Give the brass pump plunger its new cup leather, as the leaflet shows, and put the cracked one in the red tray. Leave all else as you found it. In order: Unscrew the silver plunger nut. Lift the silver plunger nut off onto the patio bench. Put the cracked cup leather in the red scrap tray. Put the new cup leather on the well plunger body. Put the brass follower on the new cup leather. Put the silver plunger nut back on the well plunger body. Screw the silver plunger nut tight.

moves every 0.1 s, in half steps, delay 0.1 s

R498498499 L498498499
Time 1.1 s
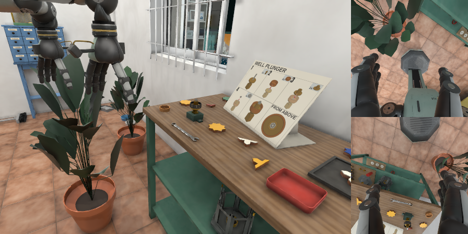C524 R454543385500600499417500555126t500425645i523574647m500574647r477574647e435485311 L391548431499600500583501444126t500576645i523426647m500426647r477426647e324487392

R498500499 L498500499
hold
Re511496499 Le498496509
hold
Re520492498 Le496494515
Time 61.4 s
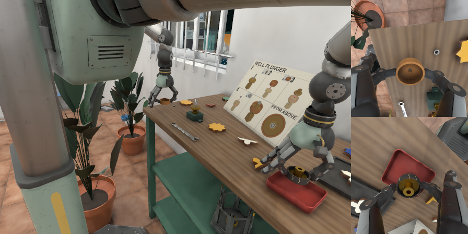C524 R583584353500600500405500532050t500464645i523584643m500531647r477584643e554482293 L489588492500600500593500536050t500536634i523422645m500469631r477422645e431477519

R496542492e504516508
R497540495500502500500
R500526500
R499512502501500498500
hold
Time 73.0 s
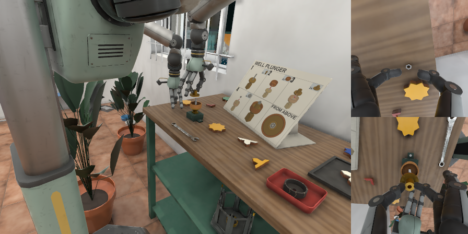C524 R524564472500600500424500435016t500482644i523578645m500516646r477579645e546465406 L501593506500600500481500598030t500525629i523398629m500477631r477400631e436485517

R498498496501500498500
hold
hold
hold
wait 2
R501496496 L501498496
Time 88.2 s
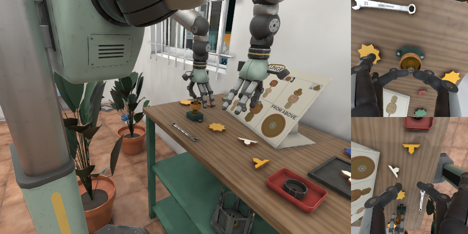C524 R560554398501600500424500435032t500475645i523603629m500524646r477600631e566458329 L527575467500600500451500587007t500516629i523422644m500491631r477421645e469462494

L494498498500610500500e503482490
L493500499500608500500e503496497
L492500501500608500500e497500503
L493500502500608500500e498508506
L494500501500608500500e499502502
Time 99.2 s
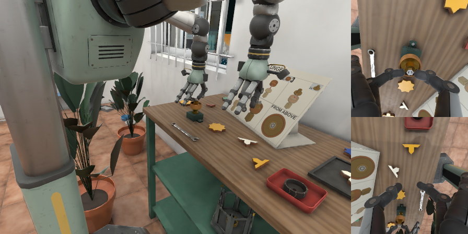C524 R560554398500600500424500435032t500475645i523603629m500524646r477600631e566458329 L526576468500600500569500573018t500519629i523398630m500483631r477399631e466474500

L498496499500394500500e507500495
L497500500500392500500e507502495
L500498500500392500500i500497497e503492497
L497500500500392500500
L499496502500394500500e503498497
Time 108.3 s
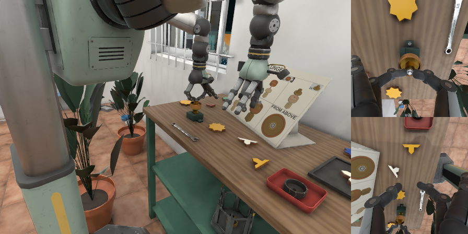C524 R560554398500600500424500435032t500475645i523603629m500524646r477600631e566458329 L527576468500600500410500456009t500515629i523399630m500488631r477401632e466476500

L497500500501526498500t500499498i500501500m500505497r500498498
L497500500501560498500t500497498i500501501m500506497r500499499e506484492
L496498499500594500500i500501501r500499499
L497498497499608502500m500505498r500499499e506470489
L497500497500612500500
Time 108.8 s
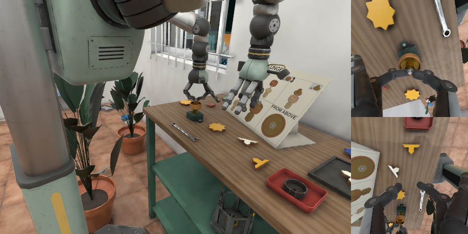C524 R560554398500600500424500435032t500475645i523603629m500524646r477600631e566458329 L527576468500600500400500509008t500514629i523401633m500489631r477403634e466473499

L496500499500612500500e510472485
L496500499500612500500i500501500r500498498
L496500499500612500500e508472483
L496500499500612500500i500501501
L496500499500612500500i500503502e509470479
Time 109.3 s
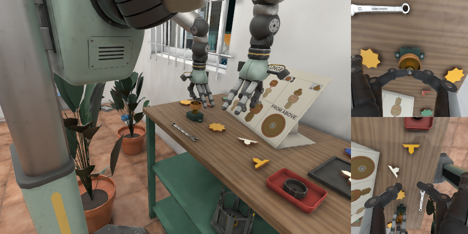C524 R560554398500600500424500435032t500475645i523603629m500524646r477600631e566458329 L527576468500600500461500592008t500514629i523403633m500489631r477406636e468464495

L496500499500612500500r500496497
L497500500500612500500i500502502e505490491
L497500500500612500500e502504501
L496500502500614500500
L496500502500612500500i500499499e501502498
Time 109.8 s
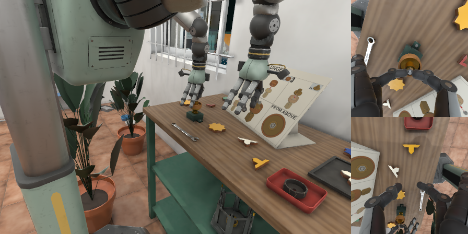C524 R560554398501600500424500435032t500475645i523603629m500524646r477600631e566458329 L526576468500600500562500578008t500514629i523404635m500489631r477402634e469459492

L497500500500610500500
L496500502500612500500e500500500
L496500502500612500500e501510506
L497500500500610500500
L497500500500612500500e503502497
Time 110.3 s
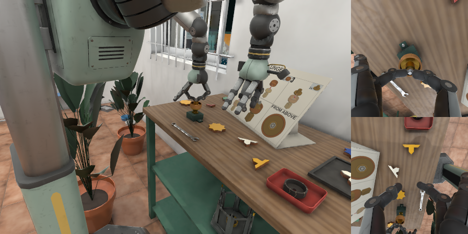C524 R560554398500600500424500435032t500475645i523603629m500524646r477600631e566458329 L526576468500600500599500484008t500514629i523406636m500489631r477402633e469458492

L499500502501612498500e500510503
L499500502500612500500e502506501
L499500502500612500500e503504500
L499500502500612500500e500508503
L497500500500608500500
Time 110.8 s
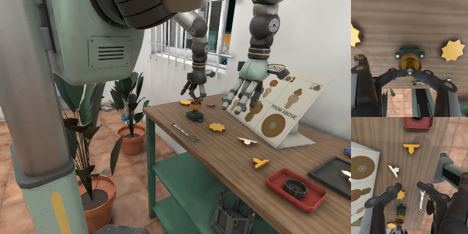C524 R560554398501600500424500435032t500475645i523603629m500524646r477600631e566458329 L526576469500600500533500405008t500514629i523406636m500489631r477402633e469458491

L497500500500582500500
L497500500500556500500
L497500500500528500500
hold
hold
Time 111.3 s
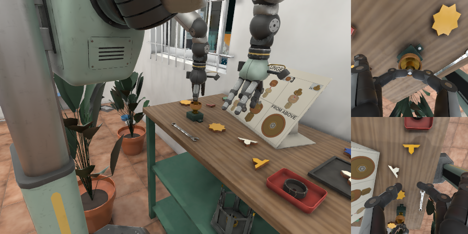C524 R560554398500600500424500435032t500475645i523603629m500524646r477600631e566458329 L527576469500600500476500403008t500514629i523406636m500489631r477402633e470456489

L497498500498496499500t500498499m500504498
L497498500498492499500t500499500i500499499m500501500
L497498500500486500500t500501500i500499500m500499500
L497498500500474500500
L497500500501442498500t500502500i500499499m500498500
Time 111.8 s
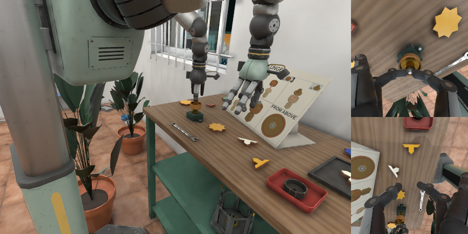C524 R560554398501600500424500435032t500475645i523603629m500524646r477600631e566458329 L526576469500600500484500401008t500515629i523407637m500489631r477402633e470456490

L497500500500408500500t500502500i500500501
L496498499500394500500t500504500i500502502m500496500
L496498499500394500500i500501501
L496500499500392500500t500502500i500497497m500497500r500499499
L496500499500392500500i500493495r500497497
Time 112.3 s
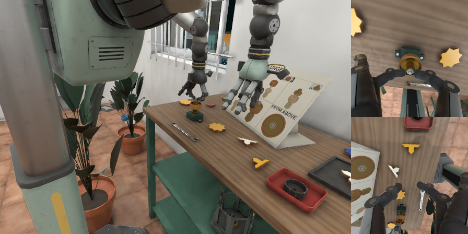C524 R560554398500600500424500435032t500475645i523603629m500524646r477600631e566458329 L526576468500600500567500426016t500518629i523407637m500485631r477402633e468463495

L496498499500392500500i500493494r500496497
L498498499500392500500i500493494
L497500500500392500500i500493494
L496500499500392500500t500499500i500493494r500498498
L497498497500392500500i500496496e499520504
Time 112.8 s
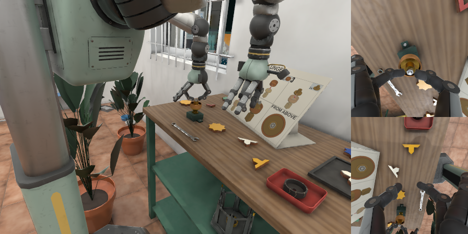C524 R560554398500600500424500435032t500475645i523603629m500524646r477600631e566458329 L526576468500600500598500520017t500519629i523401632m500484631r477399630e466472499

L498498499500394500500i500498498r500499499e507504495
L498498499500392500500e507506495
L498500499500392500500e503498497
L497500500500390500500
L497496500500392500500e503498497
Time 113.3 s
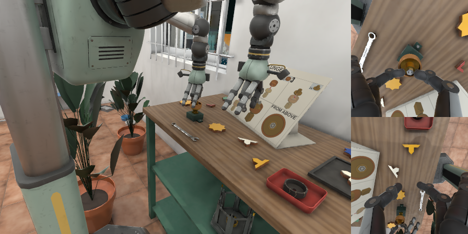C524 R560554398500600500424500435032t500475645i523603629m500524646r477600631e566458329 L527576468500600500534500594017t500518629i523398629m500484631r477398629e466474499

L497498500500394500500
L498498499500394500500e507500495
L497500500500392500500e501498498
L499498502500392500500e503494497
L497500500500392500500e500502500
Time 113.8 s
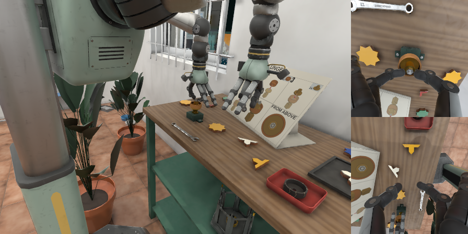C524 R560554398500600500424500435032t500475645i523603629m500524646r477600631e566458329 L527576468500600500437500578016t500518629i523397629m500484631r477398629e466474499

L499496502501392498500e500496500
L496498502500394500500
L499496502498396499500e499506502
L497500500498418499500e501496498
L497498500500444500500
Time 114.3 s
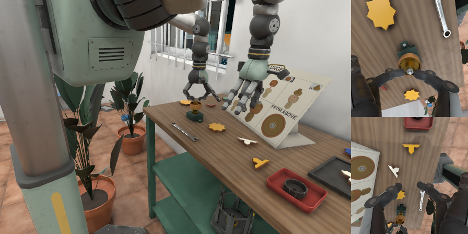C524 R560554398501600500424500435032t500475645i523603629m500524646r477600631e566459329 L527576468500600500401500490016t500518629i523397629m500484631r477398629e466475499

L497498500500472500500
L496500499
hold
hold
L497498500500502500500t500499500m500502500
L497498500500504500500t500495500m500505500
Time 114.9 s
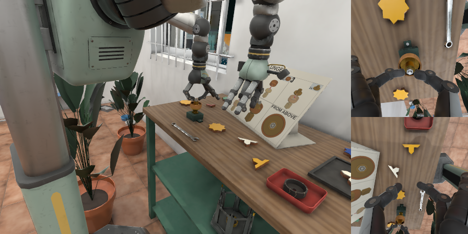C524 R560554398500600500424500435032t500475645i523603629m500524646r477600631e566458329 L527576468500600500404500472016t500518629i523397629m500484631r477398629e466475500

L498498499500506500500m500505500
L498498499500506500500t500496500m500505500
L497500500500506500500t500501500m500505500
L497500500500508500500t500499499m500505498
L497500500501516498500t500498498i500503503m500505497r500503502
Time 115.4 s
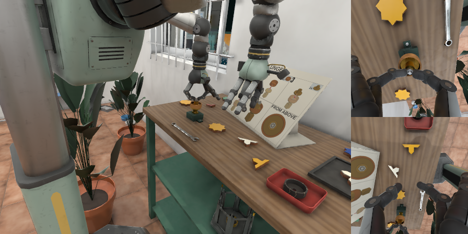C524 R560554398501600500424500435032t500475645i523603629m500524646r477600631e566458329 L527576468500600500403500476008t500515629i523397629m500489631r477398629e466475499

L496500499500530500500t500496498i500504504m500505497r500504504
L496500499500562500500r500504504e508482491
L496500499500596500500i500502501r500504503
L496500499500612500500m500506497r500501501e509472486
L496500499500616500500t500495498i500501501m500507496r500501500
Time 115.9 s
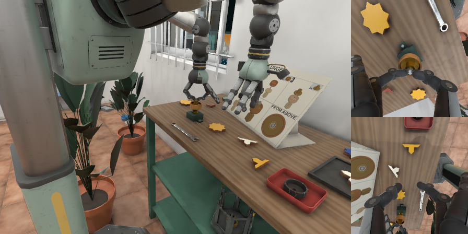C524 R560554398500600500424500435032t500475645i523603629m500524646r477600631e566458329 L527576468500600500401500513008t500515629i523401633m500489631r477401633e467471498

L496500499500614500500i500504503m500508496r500502501e508470483
L496500499500614500500
L496498499500616500500t500494497i500503502m500510495r500503503e511472480
L496498499498616499500i500503502m500510494r500503503
L496500499498614499500t500493496i500503502m500511493r500504503e512470476
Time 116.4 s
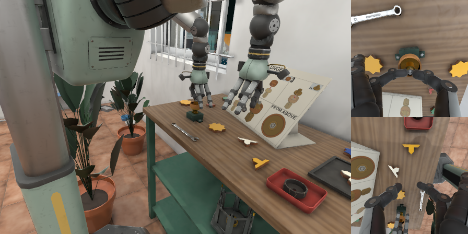C524 R560554398501600500424500435032t500475645i523603629m500524646r477600631e566458329 L527576468500600501477499597008t500514629i523406636m500489631r477405635e469462494

L497500500500612500500t500492496i500503502m500512493r500499499
L496498499500614500500
L496498499500614500500i500502502m500514492r500501500e504488488
L497500500501614498500t500491495i500503502r500503502e504498495
L496500502501614498500m500515491r500504503e503498497
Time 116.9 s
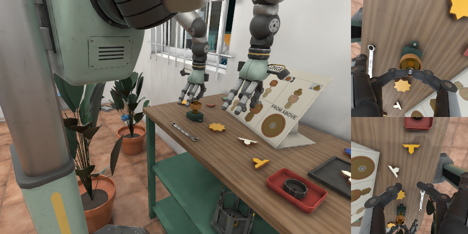C524 R560554398500600500424500435032t500475645i523603629m500524646r477600631e566458329 L526576468500600500576500565007t500514629i523409638m500490631r477406636e470455488

L496500502500614500500t500490494i500501501r500505503e501502498
L497500500500610500500i500502501m500516490r500504502e502506501
L499500502500608500500e501500498
L499500502500608500500t500489493i500501500m500517489r500502501e503504500
L497500500500608500500t500488493i500502501m500518488r500503502e502508501
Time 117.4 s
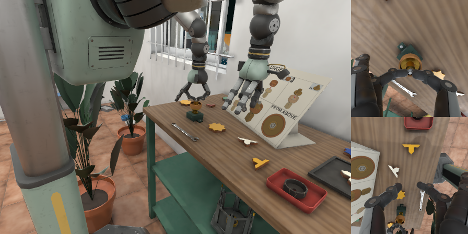C524 R560554398501600500424500435032t500475645i523603629m500524646r477600631e566458329 L526576468500600500597500475007t500514629i523412640m500490631r477412640e470454488

L499500502500608500500e503506500
L499500502500610500500t500487492i500503502m500520487r500503502e503504500
L498500499500612500500e503504500
L498500499500588500500t500486491i500503501m500521485r500502501e499512507
L497500500500552500500e497520513
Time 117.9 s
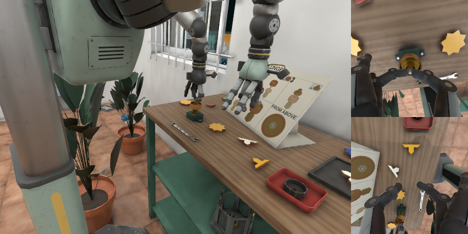C524 R560554398501600500424500435032t500475645i523603629m500524646r477600631e566458329 L526576469500600500516500401007t500514629i523415642m500489631r477416642e471455488

L497500500498534499500i500503501m500522484r500503501e498520512
L498500499500530500500e496516512
L497498500500490500500t500485490i500502501m500524483r500502501e504500495
L497498500500476500500
Lt500484489i500503501m500524482r500502501
